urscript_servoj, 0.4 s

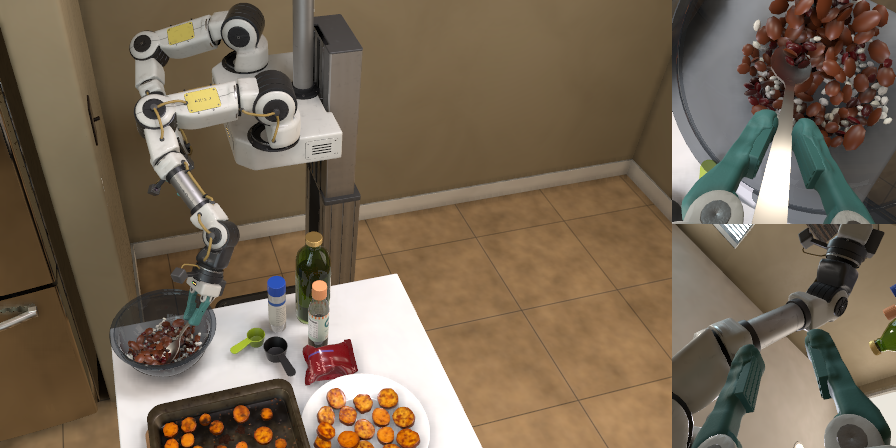R joints 23 103 55 113 84 41 98, 310 211 217, 8 97 23, -45 24 -86, 30. L joints -5 88 -61 118 -34 -60 -121, 330 534 98, 46 42 -78, 34 -90 -28, 10. Torso joints 865. Camera 370 1631 1346, -23 -70 -67, -96 28 3
servoj([0.4057, 1.7973, 0.9645, 1.9651, 1.4701, 0.7198, 1.7042]) # right
rq_move(149) # right
servoj([-0.0829, 1.5380, -1.0715, 2.0658, -0.5869, -1.0467, -2.1201]) # left
rq_move(220) # left
set_torso([0.865])

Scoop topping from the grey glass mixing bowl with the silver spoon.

servoj([-0.1015, 1.5613, -1.0212, 2.0474, -0.3980, -1.0495, -2.1691]) # left
rq_move(255) # left
